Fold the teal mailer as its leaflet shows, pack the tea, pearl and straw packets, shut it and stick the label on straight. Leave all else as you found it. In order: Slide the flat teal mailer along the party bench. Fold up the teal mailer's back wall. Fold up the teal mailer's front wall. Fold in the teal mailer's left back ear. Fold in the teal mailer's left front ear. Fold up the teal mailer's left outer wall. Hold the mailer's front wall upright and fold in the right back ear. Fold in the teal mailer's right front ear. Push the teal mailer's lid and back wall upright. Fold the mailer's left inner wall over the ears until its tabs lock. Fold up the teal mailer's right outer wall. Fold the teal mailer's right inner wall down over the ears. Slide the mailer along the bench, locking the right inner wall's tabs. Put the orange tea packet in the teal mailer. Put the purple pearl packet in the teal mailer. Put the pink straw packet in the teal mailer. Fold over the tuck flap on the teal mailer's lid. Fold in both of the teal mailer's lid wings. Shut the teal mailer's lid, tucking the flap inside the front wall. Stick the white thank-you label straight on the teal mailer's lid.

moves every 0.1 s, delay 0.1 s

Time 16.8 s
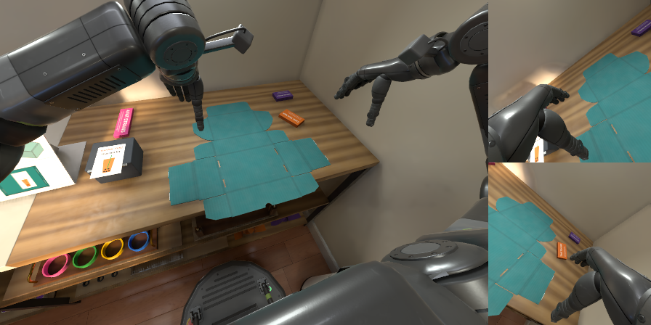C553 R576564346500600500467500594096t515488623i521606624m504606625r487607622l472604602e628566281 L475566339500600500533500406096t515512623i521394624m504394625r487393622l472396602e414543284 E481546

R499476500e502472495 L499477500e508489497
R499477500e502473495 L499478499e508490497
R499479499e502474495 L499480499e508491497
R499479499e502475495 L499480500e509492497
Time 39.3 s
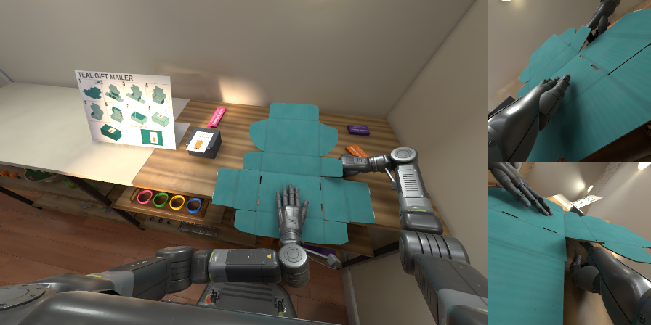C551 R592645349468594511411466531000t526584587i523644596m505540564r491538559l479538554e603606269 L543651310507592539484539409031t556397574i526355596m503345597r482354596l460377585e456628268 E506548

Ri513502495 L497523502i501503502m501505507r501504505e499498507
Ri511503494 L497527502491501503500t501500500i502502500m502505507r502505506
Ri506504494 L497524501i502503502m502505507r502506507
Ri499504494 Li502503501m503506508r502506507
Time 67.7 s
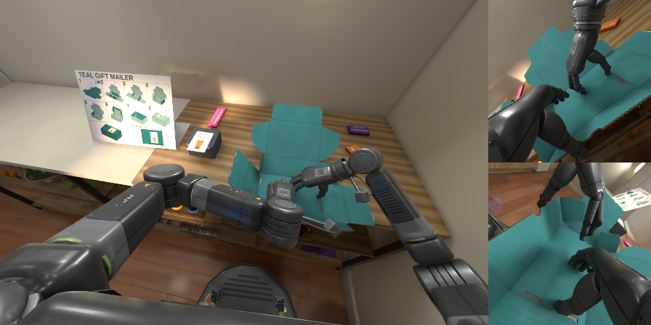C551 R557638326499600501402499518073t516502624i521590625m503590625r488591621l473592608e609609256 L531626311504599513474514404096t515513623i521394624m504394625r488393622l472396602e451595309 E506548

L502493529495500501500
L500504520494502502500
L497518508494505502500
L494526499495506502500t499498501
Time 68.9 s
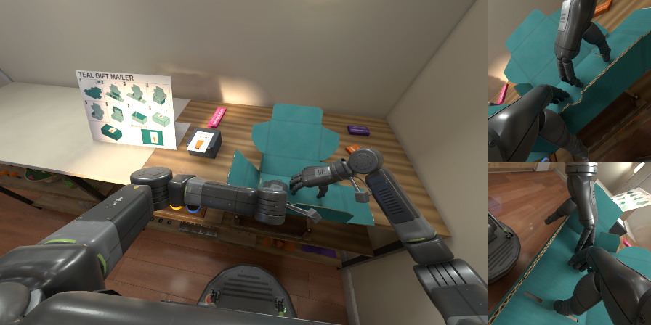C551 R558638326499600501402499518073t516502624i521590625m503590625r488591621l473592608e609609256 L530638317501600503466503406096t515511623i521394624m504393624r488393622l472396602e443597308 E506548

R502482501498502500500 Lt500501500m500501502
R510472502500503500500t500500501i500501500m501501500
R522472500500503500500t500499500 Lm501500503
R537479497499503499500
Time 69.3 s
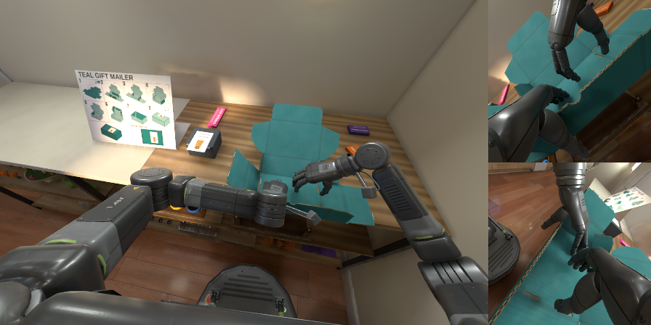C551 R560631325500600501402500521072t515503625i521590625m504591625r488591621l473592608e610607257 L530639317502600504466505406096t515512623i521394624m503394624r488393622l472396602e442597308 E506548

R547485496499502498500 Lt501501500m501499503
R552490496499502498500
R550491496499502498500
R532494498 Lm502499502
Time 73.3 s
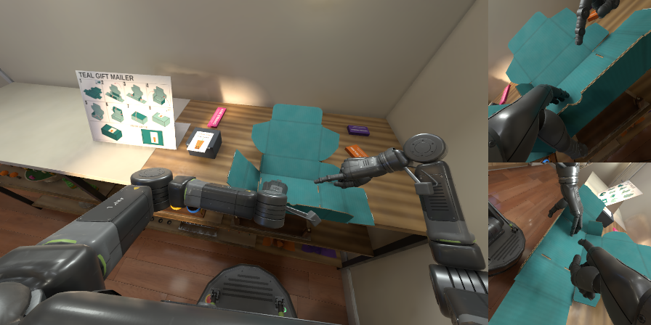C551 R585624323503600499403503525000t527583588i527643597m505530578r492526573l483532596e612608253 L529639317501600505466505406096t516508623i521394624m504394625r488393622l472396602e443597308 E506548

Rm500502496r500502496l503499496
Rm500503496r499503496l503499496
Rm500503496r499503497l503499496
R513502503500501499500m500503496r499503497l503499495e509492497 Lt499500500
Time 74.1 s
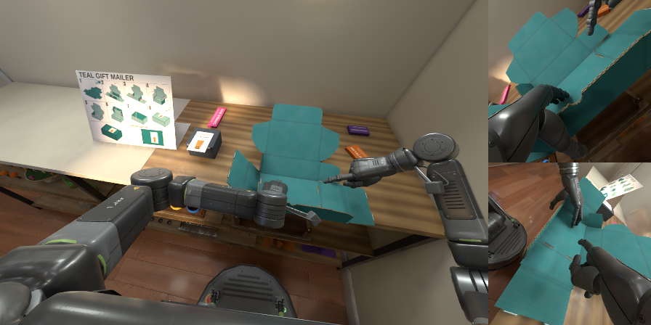C551 R597626324505600498404505527000t526583588i527643597m505537567r491533562l485530587e619601251 L529638317501600505466505406096t515508623i521394624m504394625r488393622l472396602e443597308 E506548

R555508508500503497500r499503498l502499495 Lm503494501
R544511518l502499495
R528516533499500498500r500501500l501499495 Lt501500500m503496501
R511520546499498499500l501499495
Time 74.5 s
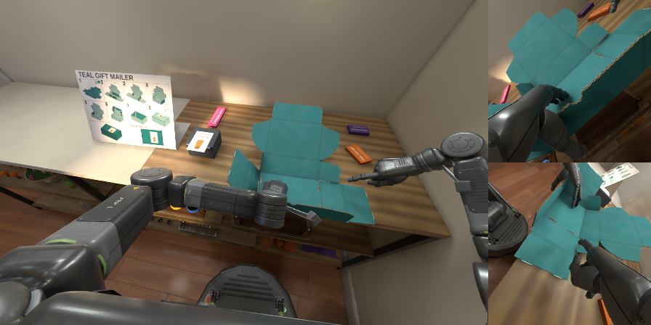C551 R619629328507600498405508531000t526583588i527643597m505540564r490537558l486529583e622595254 L529638317501600505466505406096t515508623i521394624m504391625r488393622l472396602e442597308 E506548

R504521552500497499500l501500495 Lm502498501
R493518544l501500495
R476514526l501500495
R469504506l501500495 Lm502498500
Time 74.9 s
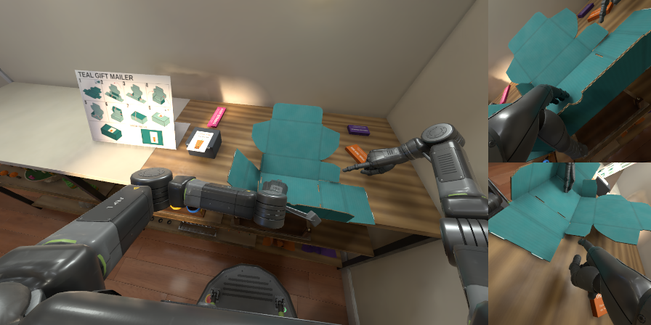C551 R621637345507600497404508528000t526583588i527643597m505540564r490538558l484528578e614590273 L529638317502600505466506406096t516508623i521394624m504392626r488393622l472396602e442597308 E506548

R475489489500500499500l501500495
R482477479500501500500i500501500l500500495
R480477475500501500500l500500496 Lm502499501
R473483477500502500500i500501499l500501496
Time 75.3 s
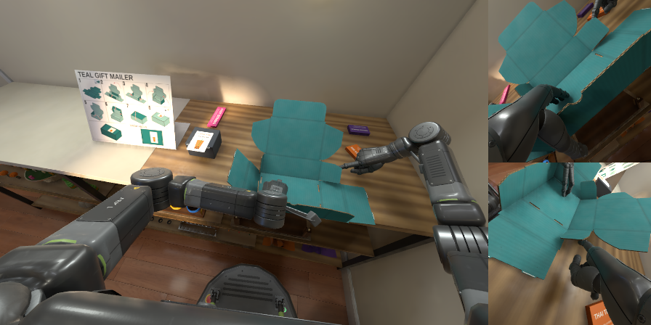C551 R612634343509600497405509529000t526583588i527643597m505540564r490538558l483528573e615595268 L529638317501600505466505406096t516508623i521394624m504392624r488393622l472396602e442597308 E506548

R467490482i501501498l501501496 Lt499499500m502500502
R462497488499501501500i502504494l501501496
R461505495499501501500i503505494l500501496 Lm502501502
R462512502500502500500i504505494l500502496
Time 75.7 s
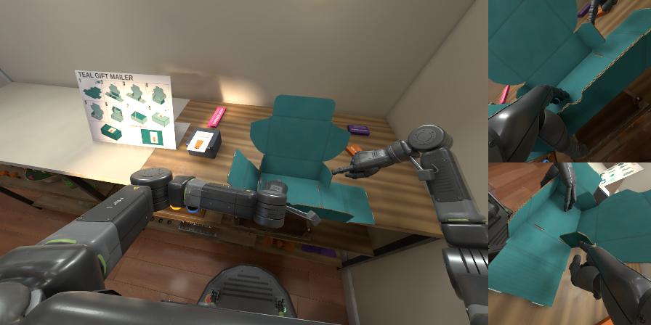C551 R600629335509600498405509531000t526583588i526642599m505540564r490538558l483529568e616600259 L529638317501600505466505406096t516508623i521394624m504392625r488393622l472396602e442597308 E506548

R466518510500502500500i503504494l500502497 Lm502502502
R473522516i501504494l500502497
R482524519499501500500i499504494l500502497
R497516512500501500500i496500499l500502497 Lm501503503
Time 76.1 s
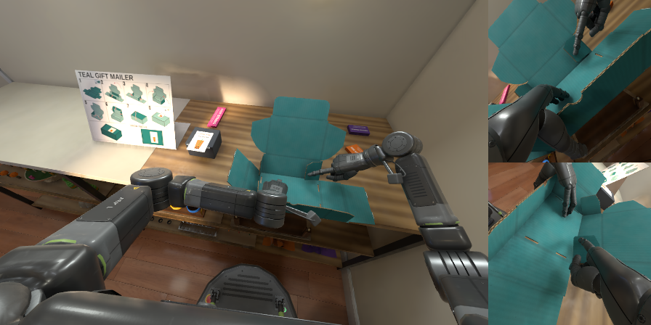C551 R586636337508600497406509533000t526583588i530647592m505540564r490538559l482531563e611605261 L529638317502600505466505406096t515508623i521394624m504392625r488393622l472396602e442597308 E506548

R516500499500501500500i494497504l500502497
R532488491i493492510l500502497 Lm501503503
R539485494i495490512l500502497
R542488501i498490511l500502497
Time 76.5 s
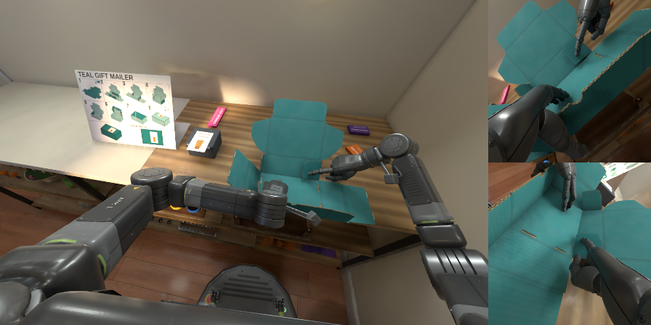C551 R591637337508600497406509534000t526583588i524646594m505540564r490538559l481533560e612604260 L530638317502600505466505406096t515508623i521394624m504392625r488393622l472396602e442597308 E506548

R543491508i503493508l500502497 Lt501500500m502503502
R540494500500501500500i504502498l499503497 Lm502504502
R531498478500502500500i504506494
R523500457500503499500i502506493
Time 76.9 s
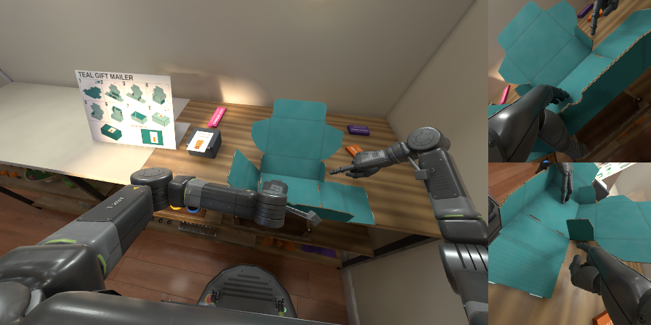C551 R607633338508600497407508535000t526583588i525637604m505540564r490538559l480536556e616598261 L530638317502600505466506406096t516508623i521394624m504393625r488393622l472396602e442597308 E506548

R516501448500503499500i501504496 Lm501503502
R509501447499504500500
R502501446499506500500
R497501447499506500500i500500499e506497439
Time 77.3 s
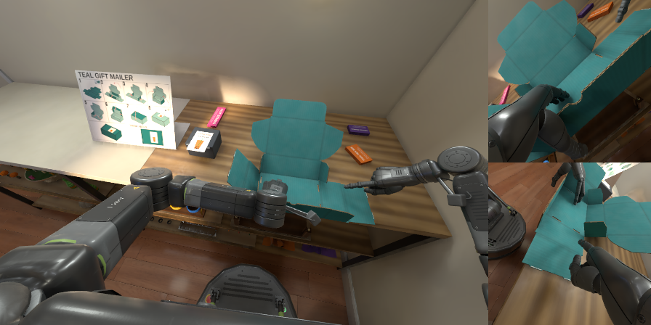C551 R615634319508600497408509539000t526583588i527644597m505540564r490537559l479537555e624598241 L529638317502600505466506406096t516508623i521394624m504393625r488393622l472396602e442597308 E506548

R495502446499506500500i500501499e499499439 Lt499500501
R492504447499506501500i500502497e491504442
R486505447499506501500 Lt499500500m501504502
R479505461499504500500
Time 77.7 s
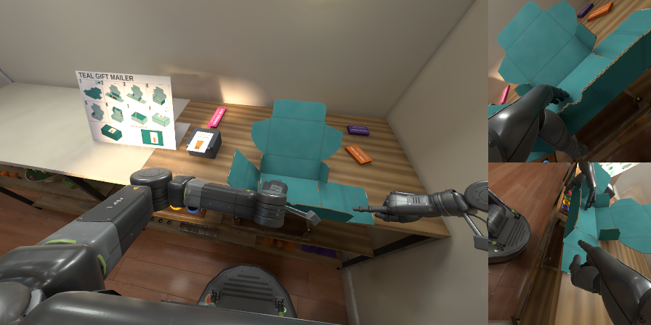C551 R613634297508600497412509547000t526583588i527644597m505540564r490537559l479537555e624598216 L529639317502600505465505406096t516509623i521394624m504393625r488393622l472396602e442597308 E506548

R471508484i501503497 Lm501505502
R473508511
R486505529499498500500i500502498 Lm502506502
R497502538499496500500i500498502
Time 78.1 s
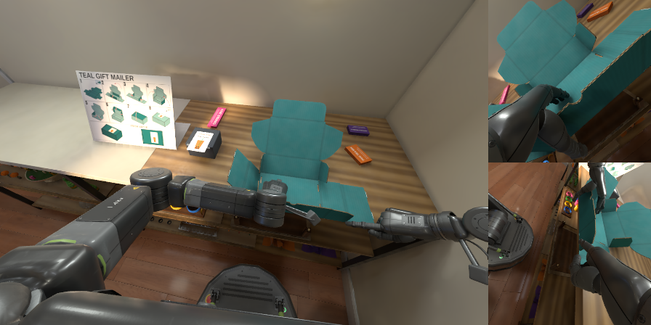C551 R603637288508600496414509550000t526583588i527645595m505540564r490537559l479537555e620601207 L529639318502600505465505406096t515508623i521394624m504392625r488393622l472396602e442597308 E506548

R497502541499494501500i499498502
R490503539500493501500i498504495 Lm501506503
R481504536500493500500i496505494 Lt501500500
R473504530501494500500i495505494
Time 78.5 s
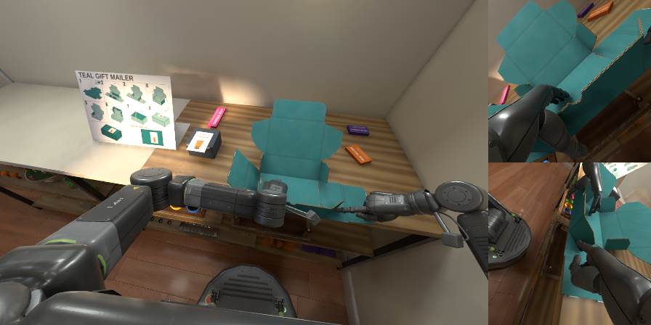C551 R601638303508600496410509543000t526583588i528642599m505540564r490537559l479537555e623601223 L529639317502600505466505406096t515508623i521394624m504393625r488393622l472396602e442597308 E506548

R467504522501494500500i495504494
R463504510500493500500i498504494
R461503499500492500500i502504494e488513509
R465502489500492500500i507504494
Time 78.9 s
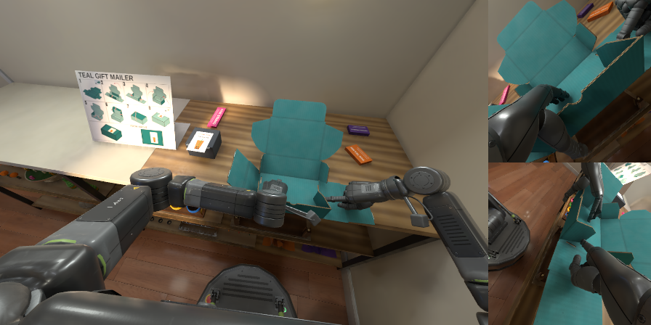C551 R589640311508600497406509534000t526583588i522647593m505540564r490537559l479537555e620605235 L529639317502600505466505406096t516508623i521394624m504393625r488393622l472396602e442597308 E506548

R472502482500493500500i511503494
R489501486500495500500i512501497 Lt499500500
R515500500i509499500
R533499504499500501500i511498501
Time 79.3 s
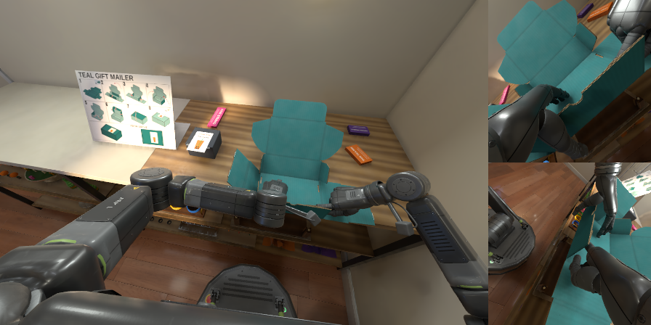C551 R579640306509600498404509526000t526583588i527650588m505540564r490537559l479537555e618607233 L530639317502600505465505406096t516509623i521394624m504393625r488393622l472396602e442597308 E506548

R543495497500504501500i507495506 L498511500
R543492485501509502500i497491512
R542489474501512502500i488490513e511484458 Lm501506503
R533489474500511501500
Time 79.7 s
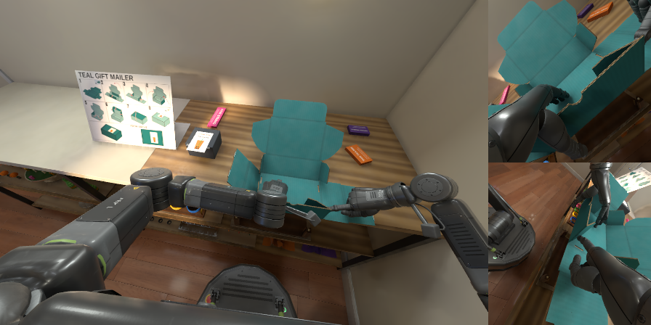C551 R594639304507600498405507532000t526583588i535645594m505540564r490537559l479537555e622602227 L529639317502600505465506406096t515509623i521394624m504393625r488393622l472396602e442597308 E506548

R518493485500507500500i494500500
Ri500504496
Lm501507503
R499500502i502502498 Lt501499500
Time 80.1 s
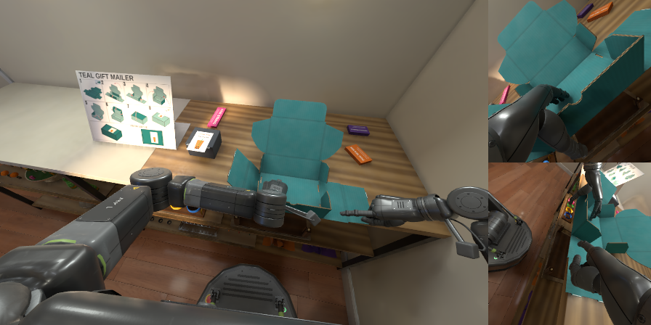C551 R603636297505600498409506542000t526583588i525641600m505540564r490537559l479537555e624599217 L529638317502600505465506406096t515509623i521394624m504393625r488393622l472396602e442597308 E506548

R500499501i501501499 Lm501507502
R508491500499506499500
R519481498497514497500
R526474497496518495500
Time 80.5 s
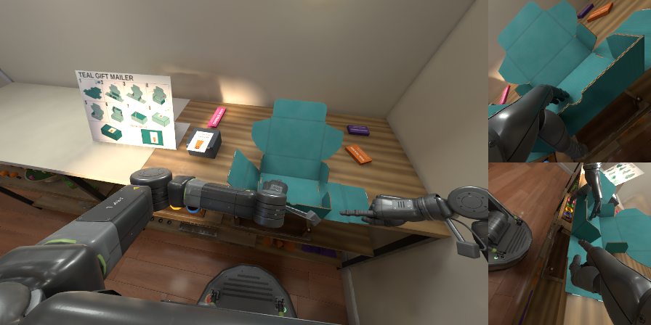C551 R604635297506600497410506544000t526583588i527644597m505540564r490537559l479537555e624598216 L529638317502600505465506406096t516508623i521394624m504393625r488393622l472396602e442597308 E506548

R527473497496519495500
R518482498498513496500
R508491500499506498500
hold
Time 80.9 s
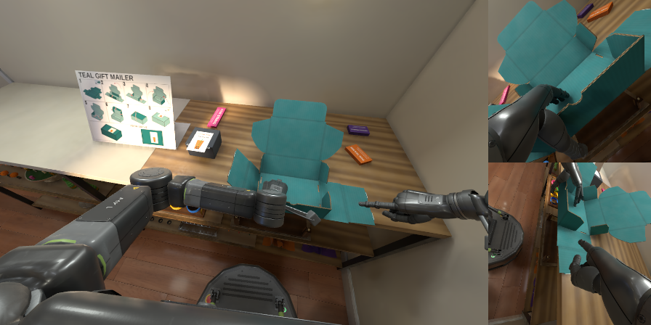C551 R614625295510599491424513563000t526583588i527644597m505540564r490537559l479537555e626594213 L529639317502600505465506406096t516508623i521394624m504393625r488393622l472396602e442597308 E506548

Lt500500501
hold
Lm501507503
Rt499497504i500499501m500500502
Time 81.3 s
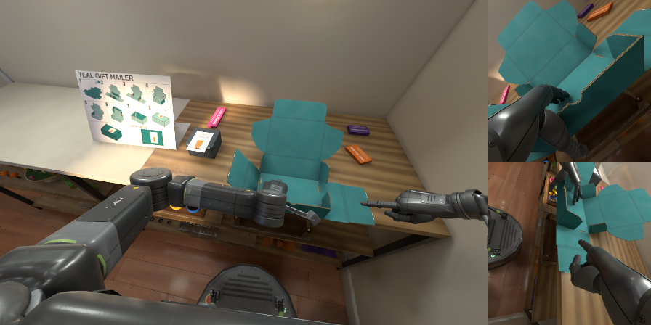C551 R614625295511599491424514564000t526583588i527644597m505540564r490537559l479537555e627593213 L529638317502600505465506406096t516509623i521394624m504393625r488393622l472396602e442597308 E506548

Rt498476527i498495504m500504519r499499506l501500502 Lt499499500
Rt497430539i496490507m500528544r498510538l501499519
Rt495397520i495492506m499570546r495550556l496523546
Rt492407493i496492505m499580523r495583540l491568541
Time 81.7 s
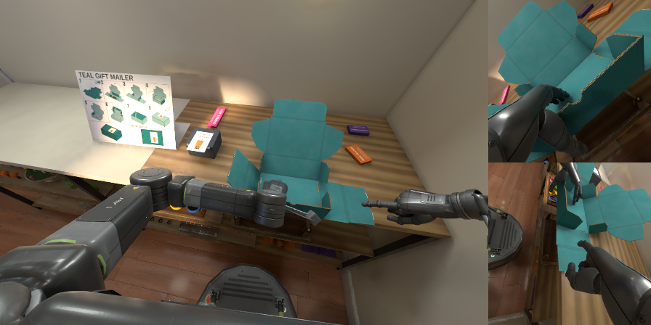C551 R614625295511599491424514564017t525559615i525638602m505544587r491536571l480536560e627593213 L529638317502600505465506406096t515508623i521394624m504393625r488393622l472396602e442597308 E506548

Rt493443481i498495503m499558501r496576511l490587507
Rt495477486m500525494r502542492
Rt499491493m500512496r503516493l499526481 Lt501500500
Rm500507497r502511494l500507492
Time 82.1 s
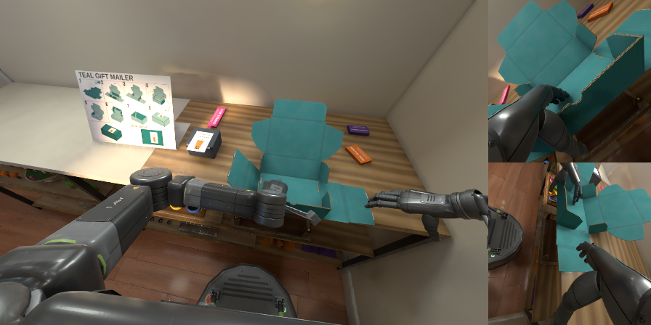C551 R614625295511599491424514564096t516466610i521630607m504623611r485620610l469618591e627593213 L529638317502600505465506406096t515507623i521394624m504393625r488393622l472396602e442597308 E506548

R498497503499503501500t500499499l500503497
R495491505497510504500
R491486506495516506500t496500498r500501499
R490483507494518507500t499500499 Lm501508502
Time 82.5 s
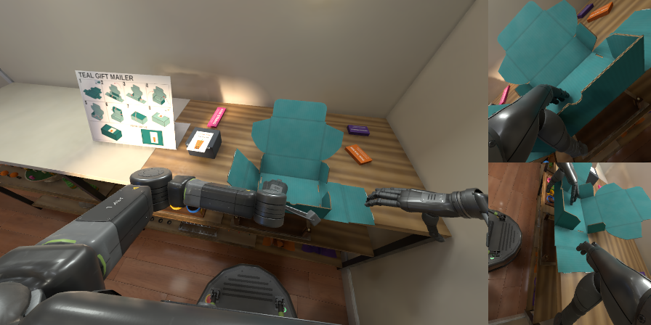C551 R613623295508599489428513568096t516463607i521630607m504630608r487631605l469625583e627593214 L529638317502600505465506406096t516508623i521394624m504393625r488393622l472396602e442597308 E506548

R490483507494518507500
R490483507495519508500
R489484507495519508500
R489483507495518508500
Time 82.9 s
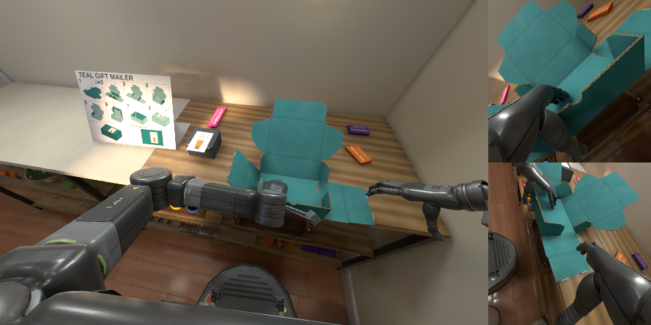C551 R609617297494598481446513583096t515463606i521630607m504630608r487631604l469625583e628592216 L529639317502600505465505406096t516508623i521394624m504394625r488393622l472396602e442597308 E506548

R491486509494517508500
R493491514493516510500
R494496519493514512500 Lm501507503
R495499522493514513500
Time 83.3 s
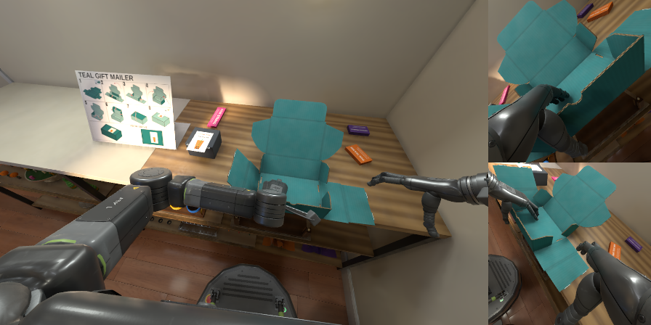C551 R604611300477594477466515593096t515463606i521630607m504630608r487631604l469625583e629591219 L529639317502600505465505406096t516508623i521394624m504393625r488393622l472396602e442597308 E506548

R496500522492514513500
R496500522492514513500
R495499522493514513500
R495500522493514513500
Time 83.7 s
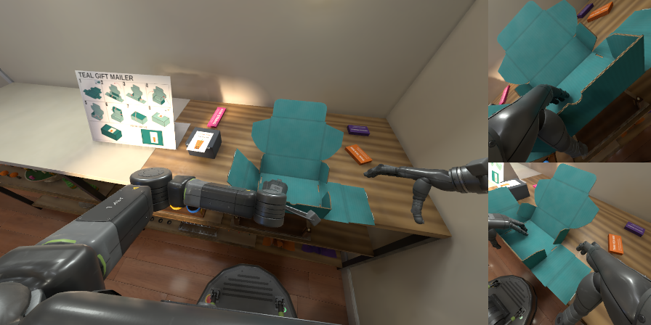C551 R602610308455585474482520596096t515463606i521630607m504630608r487631604l469625583e629591226 L529638317502600505465505406096t516508623i521394624m504393625r488393622l472396602e442597308 E506548

R495500521493514513500
R495500521493513513500 Lm501508503
R495500521493514513500
R495500521493514513500
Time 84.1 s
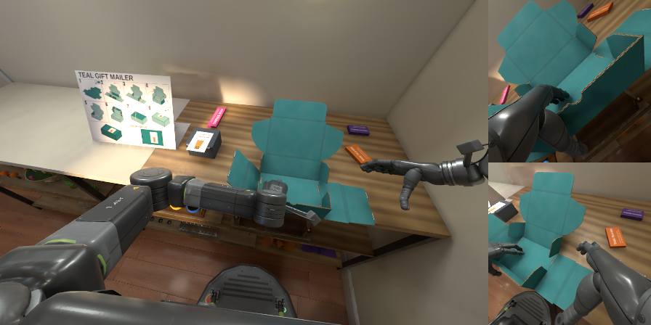C551 R599610316436573476496528596096t515463606i521630607m504630608r487631604l469625583e628593231 L529638317502600505465505406096t516508623i521394624m504393625r488393622l472396602e442597308 E506548

R495500521493514513500
R494500520493513512500 Lt499500500
R494500520492514513500
R494500520492514513500
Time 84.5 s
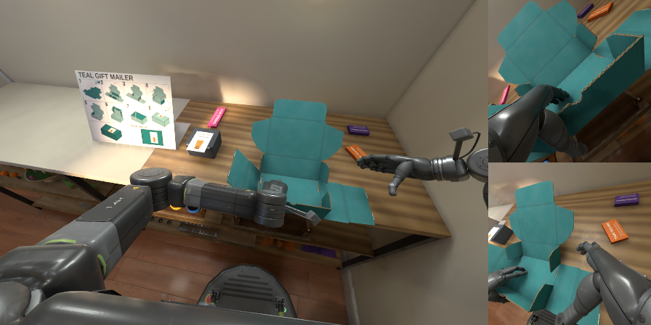C551 R597609325420557484508538592096t515463606i521630607m504630608r487631604l469625583e625597236 L529638317502600505465506406096t516508623i521394624m504394625r488393622l472396602e442597308 E506548

R495501517494511511500
R497500510497506505500
R499500504 Lm500507503
Lt501500500
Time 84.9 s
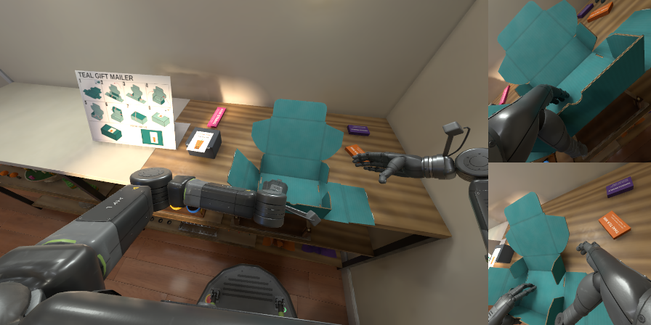C551 R595609331410544492515547587096t515463606i521630607m504630608r487631604l469625583e623599239 L529638317502600505465506406096t515508623i521394624m504394625r488393622l472396602e442597308 E506548

R500500501500500500500
hold
R498501503500501501500t500503503i500497503m500496503r500497503l501497503
R495506509499504506500t500505505i500495505m500495505r500495505l502496505
R493510515498507512500i500495504m500495504l501497504
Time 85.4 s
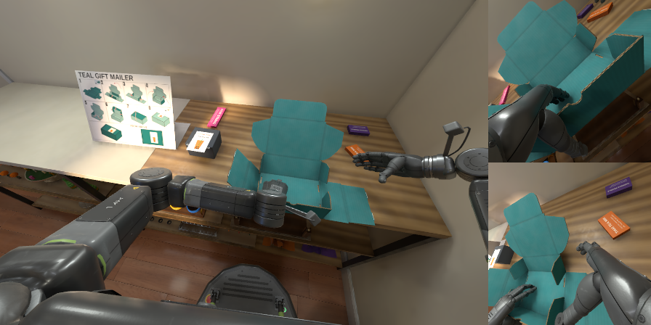C551 R595609331410544493516547587096t515464607i521629607m504630609r487630605l469624584e623599239 L529638317502600505465506406096t516508623i521394624m504394625r488393622l472396602e442597308 E506548

R491512519497509515500t500503503i500495504m500496504r500495504l501498503
R491512519498509515500t500503502m500497502l501497503 Lm501508503
R491512519498509515500i501500500m500499500
R490512518498509515500t500506503i500496502m500497501
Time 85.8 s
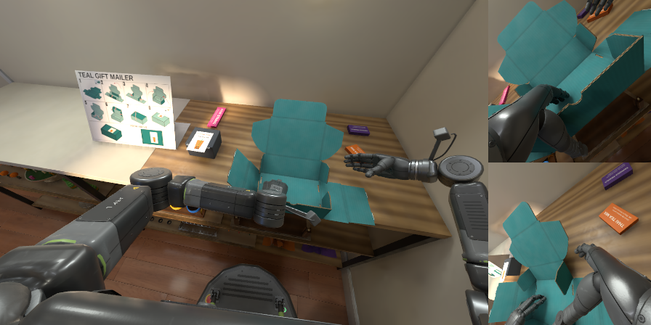C551 R591612338404526502516552584096t515469612i521623613m504624614r487624610l471620589e618605241 L529638317502600505465506406096t516508623i521394624m504394625r488393622l472396602e442597308 E506548

R484510516498507512500t500500501i500499501m500500501 Lt500499500
R478509513498505508500t500503502i500497502m500499501
R472508511499503504500t500511506i500493503m500496501
R467507509t500501500i500499500m500499500
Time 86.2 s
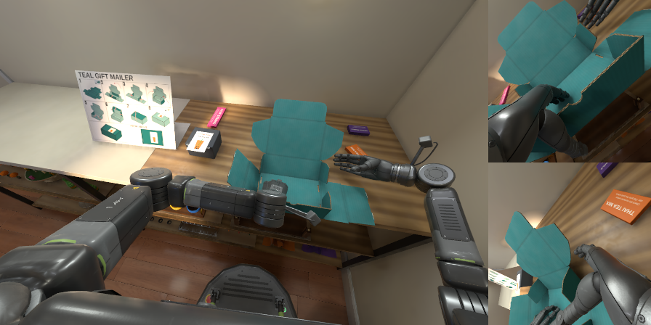C551 R585616344401510511515557581096t515472614i521621614m504623615r487624611l471619590e611611243 L529638317502600505465506406096t516508623i521394624m504394626r488393622l472396602e442597308 E506548

R465505508t500496497i500503498m500502499 Lm501507502
R467505505501500499500t500492496m500503499
R477503493506500499500i500503499
R486500480511500498500i500502500
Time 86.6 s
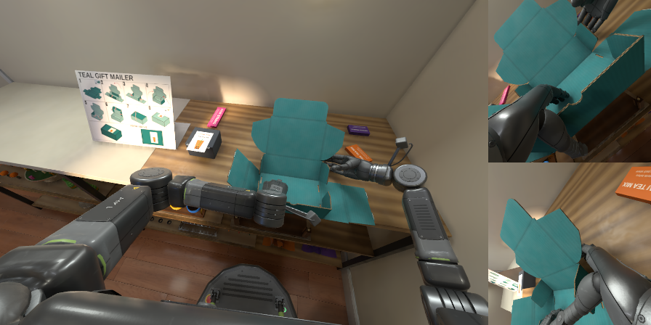C551 R572619347401508513515557581096t515472614i521622613m504623615r487624611l471619590e607615244 L530638317502600505465506406096t516508623i521394624m504394625r488393622l472396602e442597308 E506548

R492500474514500497500
R494501475516499497500
R494503476517499497500
R495504478517500497500i501499501
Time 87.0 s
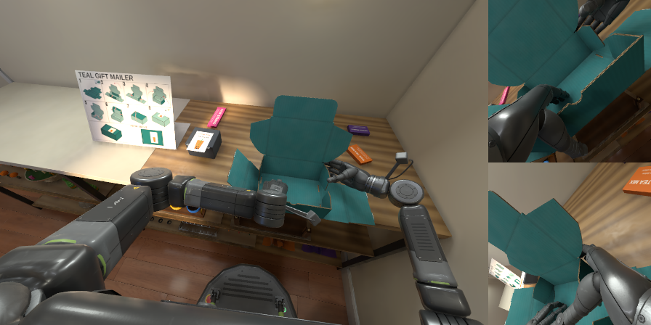C551 R568619338401509514517541590096t515471613i521624613m504623614r487624611l471619590e603620232 L530638317502600505465506406096t516507623i521394624m504394625r488393622l472396602e442597308 E506548

R494506479517500497500i501498501
R495508483515500497500
R496510489510500498500i500498501
R498510496
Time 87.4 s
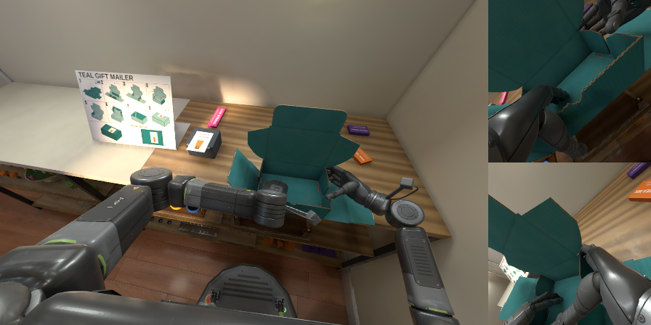C551 R567621329402510517518518597096t515471613i521623613m504623614r487624611l471619590e595624222 L530638317502600505465505406096t516507623i521394624m504394625r488393622l472396602e442597308 E506548

Lm501507503
R499503502500499500500
Ri500498500
hold
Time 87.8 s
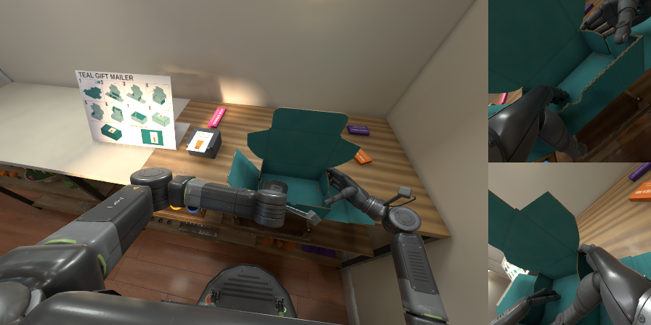C551 R566624328402510517518514597096t516471613i522623613m504623614r487624611l471619590e593625220 L530638317502600505465505406096t516507623i521394624m504393625r488393622l472396602e442597308 E506548

Rt498501499
R499501501t498501500i499499501
R499503501t498501500i499501499r500499501
R499505501t499507504i499499501m500498501r500495504l501496504 Lt499503500
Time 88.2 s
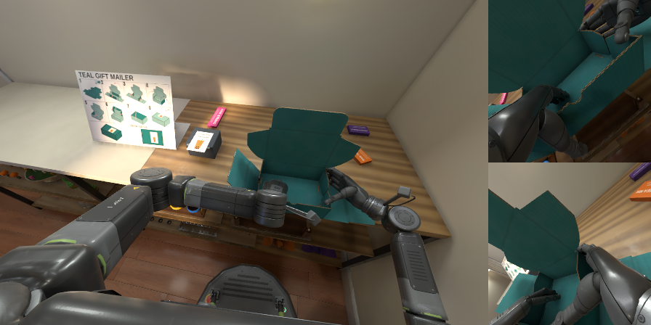C551 R566624328402510516518514597096t516470612i522622613m504623614r487624611l471619590e593625220 L530638317502600505465506406096t516507623i521394624m504393625r488393622l472396602e442597308 E506548

R499506501t498514507i499494502m500496501 Lt499504500
R499506501t498520509i499491505m500494502r500496502 Lt499504500
R499505501t497514506i499493503m500496501r500495502 Lt500502500
Rt496508503i500497502
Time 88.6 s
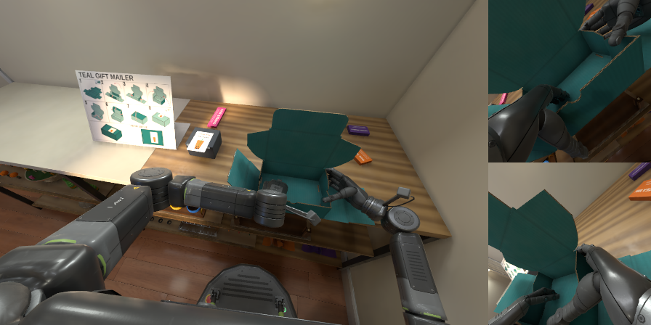C551 R566625328402510517518514597096t520480618i521618615m504619616r488621613l472615594e593626221 L530638317502600505465506406096t515511623i521394624m504393625r488393622l472396602e442597308 E506548

Rt494500500i500500501m500500501r499499501l500499501
Rt493496498i500501500l500498502
Rt493495498m500500502l500497502
Rt494495498l500497502
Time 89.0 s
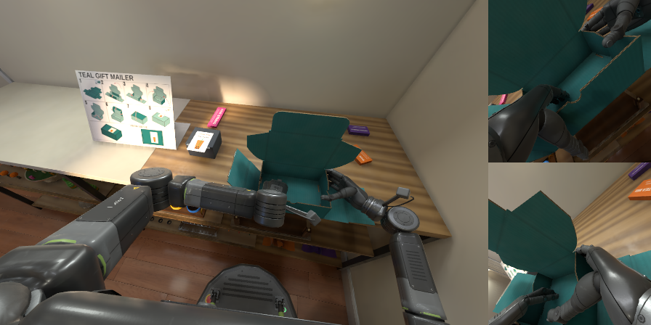C551 R567625328402511517518514597096t522486620i521617616m504618617r488619614l472614595e593626221 L530638317502600505465506406096t515512623i521394624m504394625r488393622l472396602e442597308 E506548

Rt494495498i500500501l500498502
R498504500m500499501 L498508499
Rl500498502 L498495499
R498505500t494497499l500497502 L498479498494501502500
